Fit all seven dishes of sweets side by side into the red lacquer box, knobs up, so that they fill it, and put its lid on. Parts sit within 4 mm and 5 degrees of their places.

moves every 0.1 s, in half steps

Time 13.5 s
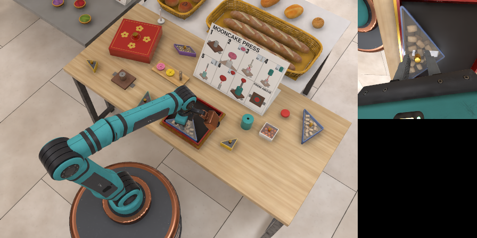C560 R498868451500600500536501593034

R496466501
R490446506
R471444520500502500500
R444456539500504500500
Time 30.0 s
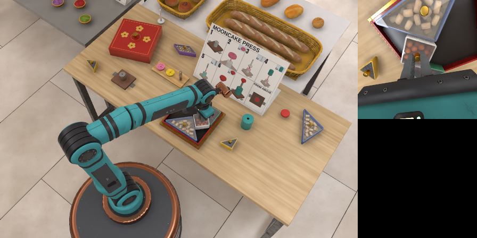C560 R518865457500600500438500578014

R498512499
R498512499
R498512499
hold
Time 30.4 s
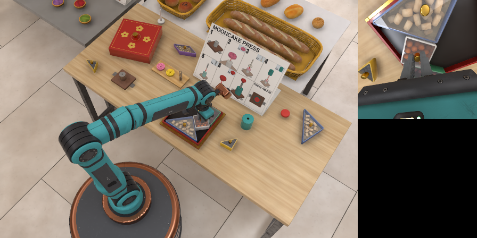C560 R518867457500600500438500578014

R498504499
hold
hold
hold
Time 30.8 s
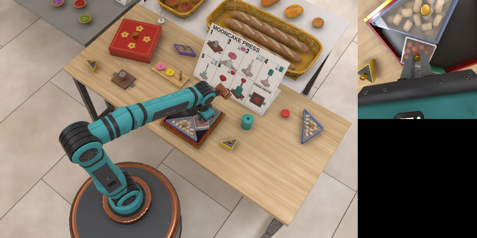C560 R518868457500600500438500578014

R498498499500498500520
hold
hold
hold
R498496499
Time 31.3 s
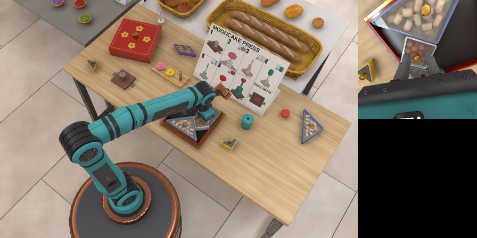C560 R518868457500600500437500578034

R498488499
R498474499
R507452498500502500500
R520434498
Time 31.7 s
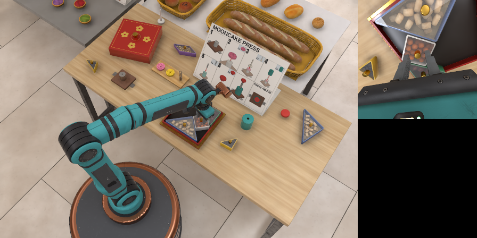C560 R519864457500600500438500578034

R554434497500504500500
R588444496500506500500
R616458495500506500500
R632464493500508500500
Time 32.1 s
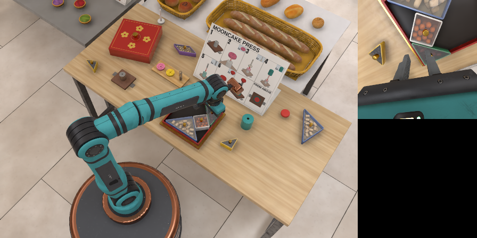C560 R533855457500600500440500580034

R639468492500508500500
R643468492498508499500
R644470493498508499500
R644470494498508499500
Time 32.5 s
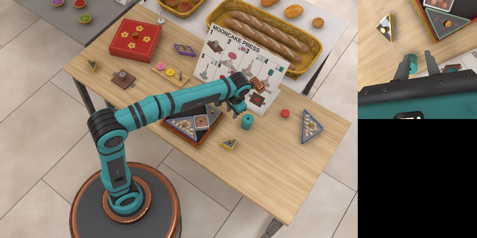C560 R555851456500600500444500583034

R643472494501508498500
R643476492501508498500
R641488492501508498500
R643502492498508499500
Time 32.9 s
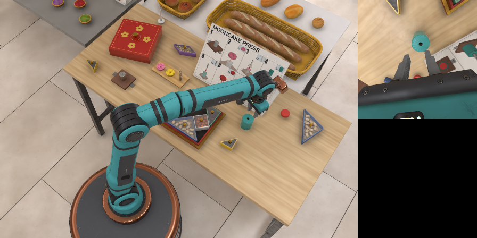C560 R578848455500600500447499585034

R642518492498508499500
R642528493498508499500
R641532493501508498500
R640532494501508498500
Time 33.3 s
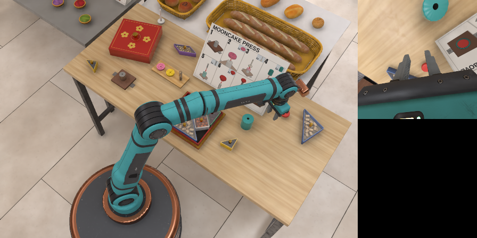C560 R598851455500600500451500587034

R640534492501508498500
R641534493498508499500
R641534492498508499500
R641534494499508497500
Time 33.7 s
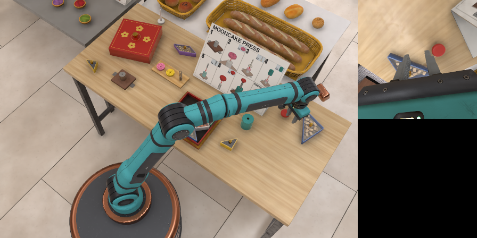C560 R624858454500600500455500589034

R638534494501508498500
R631532493501508498500
R607526494
R577518496500506500500
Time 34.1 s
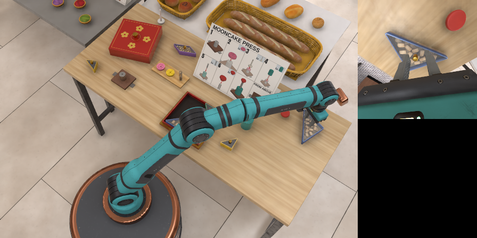C560 R644863453500600500459500591034

R543508498
hold
hold
hold
hold
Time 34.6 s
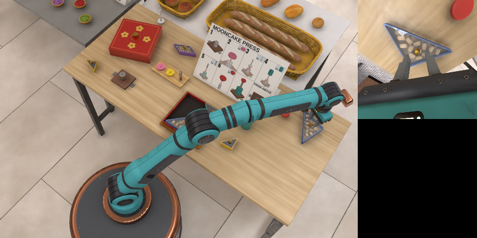C560 R648864453500600500460500592034

R498506499
R496518498
R496528498
R496534498
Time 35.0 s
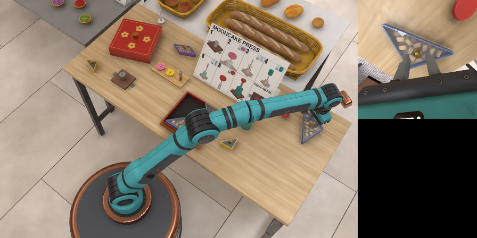C560 R648867453500600500460500592034

R498528499
R498522499
hold
hold
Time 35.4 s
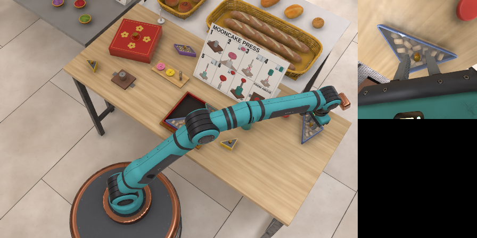C560 R648871453500600500460500592034

hold
R498496499501500498466
hold
hold
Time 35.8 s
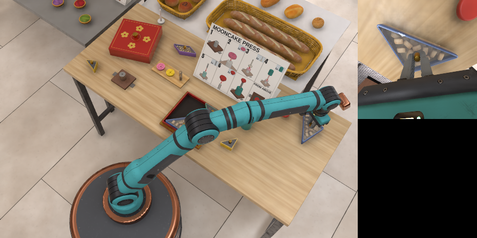C560 R648871453500600500460500592014

hold
R496494498
R496484498
R496470498
R498442499
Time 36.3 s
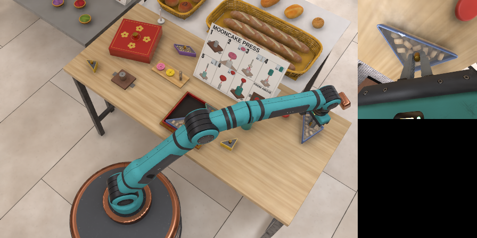C560 R648869453500600500460500592014

R494418498
R482408492
R459414484500502500500
R424434474500506500500
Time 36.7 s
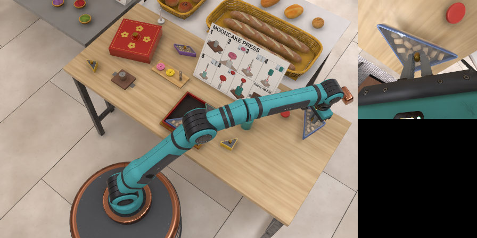C560 R644856452500600500461500592014

R392456468500508500500
R366470467500510500500
R354478471500512500500
R350482478500512500500
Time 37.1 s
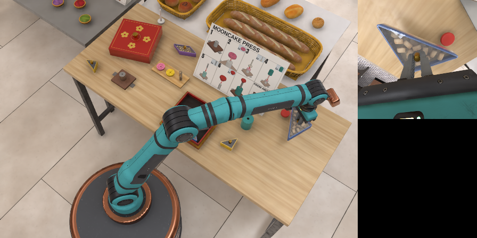C560 R624852447500600500466500594014

R348484484500512500500
R347484489500512500500
R346486495500512500500
R345488499499512502500
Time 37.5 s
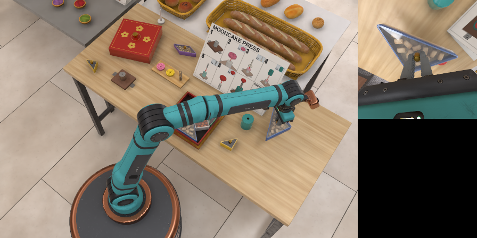C560 R601850446501600500472500596014

R345492502499512502500
R345494506499512502500
R344494511500512500500
R346494516500512500500
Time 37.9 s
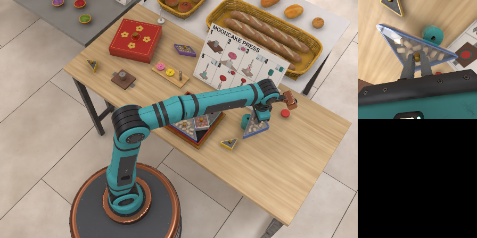C560 R576850447500600499479501598014

R348496519500510500500
R348496522500510500500
R348498526502512500500
R348498530502512500500
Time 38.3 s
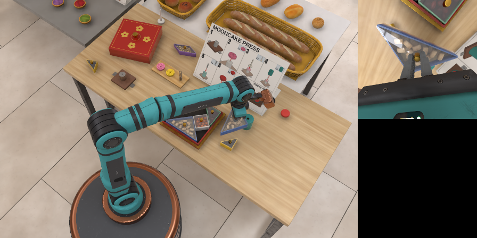C560 R553850451501600500485501599014

R349500534502512502500
R351500539500512502500
R354500542500512502500
R354500546500512500500
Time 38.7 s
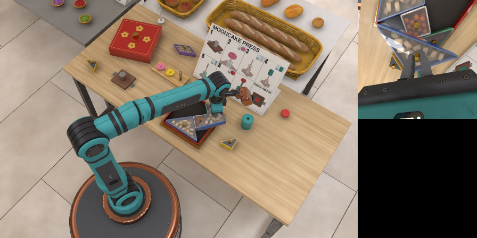C560 R532851456500600499491501600014

R355502551500512500500
R357504559502512500500
R364508564502510502500
R375520567502510502500
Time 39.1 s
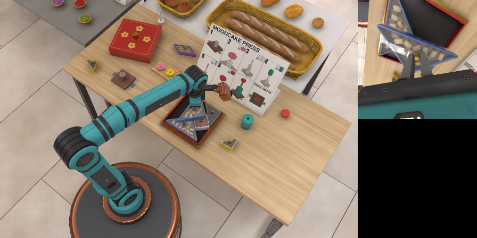C560 R507852466501600499498501600014

R392534565500510502500
R421538551
R450534534
R474520518
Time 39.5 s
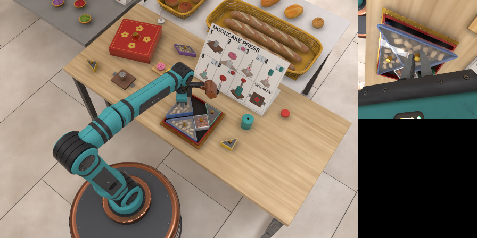C560 R495858474500600499502501600014

hold
R496502502
hold
hold
hold
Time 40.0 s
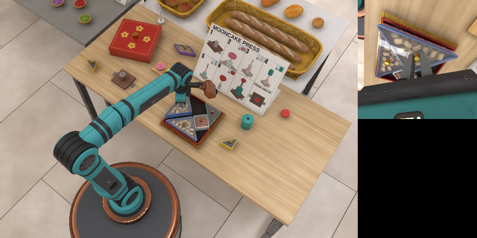C560 R494859475500600499502501600014

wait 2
R500498498
R502502498
R502504498502502500500
R500508498
R500510498
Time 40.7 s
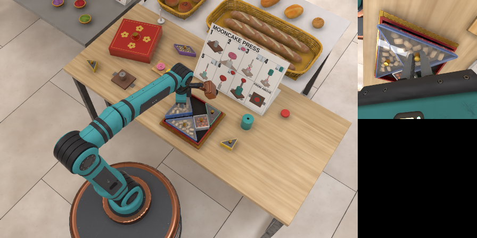C560 R495860475500600500502500600014

R498512498500500500500
R500512498
R498512498
R498512498
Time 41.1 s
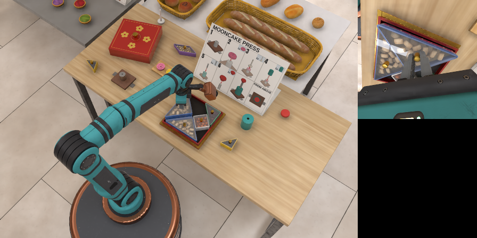C560 R495862474500600500502500600014

R498512498
R498512498
R500512498
R500510500
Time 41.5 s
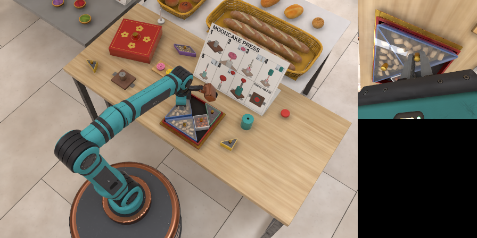C560 R495865474500600500502500600014

R500510500
R498510500
R498512498
R498510498
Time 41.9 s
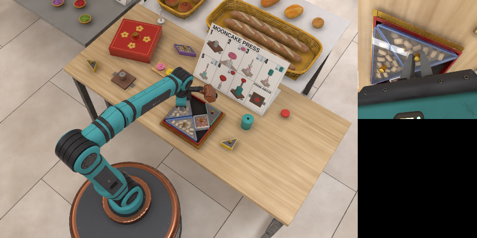C560 R495867475500600500502500600014

hold
hold
hold
hold
hold
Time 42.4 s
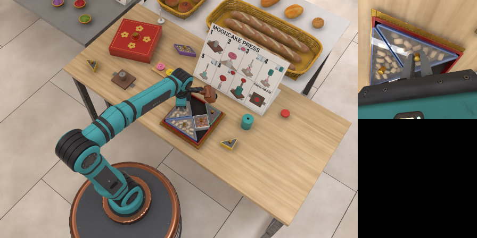C560 R495868475500600500502500600014

R498498498500500500520
hold
hold
hold
R500496498
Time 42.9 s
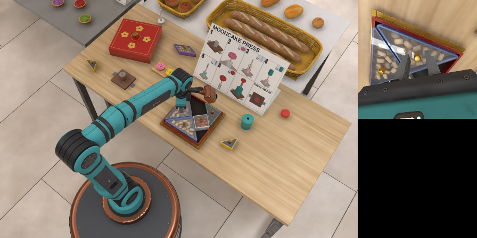C560 R495868475500600500502500600034

R500486498
R498472500
R490452504
R476438513
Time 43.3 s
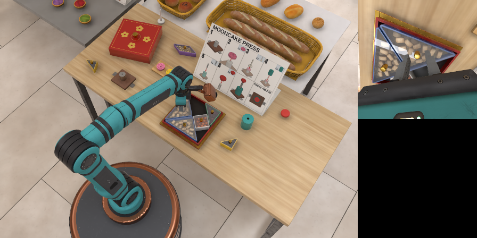C560 R494864475500600500502500600034

R447446531
R415464550
R388484565
R374496573
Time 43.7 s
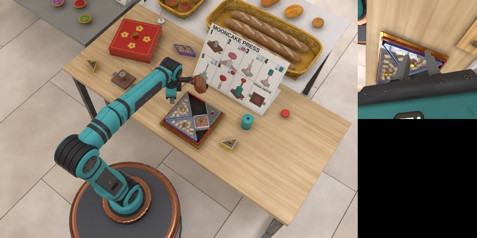C560 R481858483500600500502500600034

R368502577
R366504579
R366506579
R366506579
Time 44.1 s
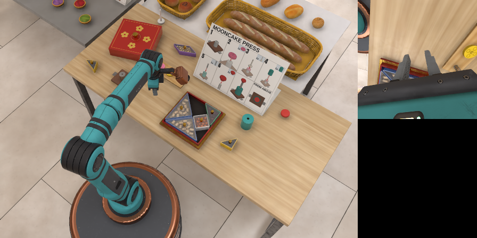C560 R461859495501600499502501600034

R364506579
R364506579
R364506579
R364506579
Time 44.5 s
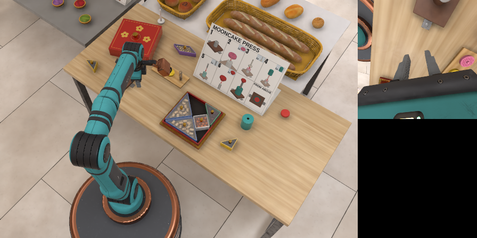C560 R440860508501600499502501600034

R364506579
R364506579
R366506579
R366506579
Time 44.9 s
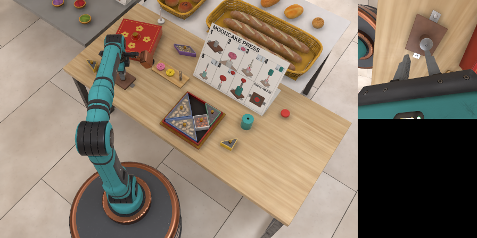C560 R421861519501600499502501600034

R366506579
R364506579
R364508579
R366508579
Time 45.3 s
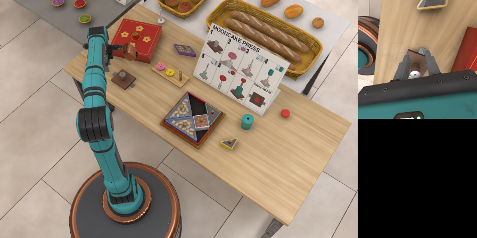C560 R400862532501600500502500600034

R368508579
R374506575
R395506562
R423504546
